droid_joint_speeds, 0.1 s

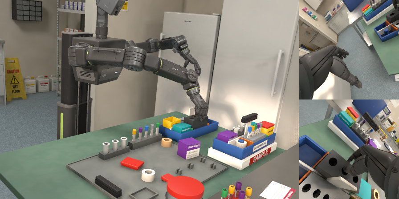R joints 97 5 -115 64 72 -65 86, 653 -14 89, -5 2 -100, 95 -32 -6, 4, tips 13 28 104, 13 52 105, 5 38 53, -9 36 47, -19 36 42. L joints 130 87 -115 123 78 -71 38, 456 359 229, 0 0 -100, -100 0 0, 81, tips 13 10 103, 18 -89 104, 3 -90 105, -11 -90 102, -24 -88 86. Torso joints 728. Base. Camera 1030 -1410 552, -41 87 -27, 89 44 9

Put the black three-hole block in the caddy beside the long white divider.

[-0.12, -0.04, -0.05, -0.04, -0.09, 0.07, 0.09, 1.00, 0.000, 0.000, 0.000, 0.000, 0.000, 0.000, 0.000, 0.000, 0.000, 0.000, 0.000, 0.000, 0.000, 0.000, 0.000, 0.00, 0.00, 0.00, 0.00, 0.00, 0.00, 0.00, 0.00, 0.000, 0.000, 0.000, 0.000, 0.000, 0.000, 0.000, 0.000, 0.000, 0.000, 0.000, 0.000, 0.000, 0.000, 0.000, 0.000, 0.000, 0.000, 0.00]
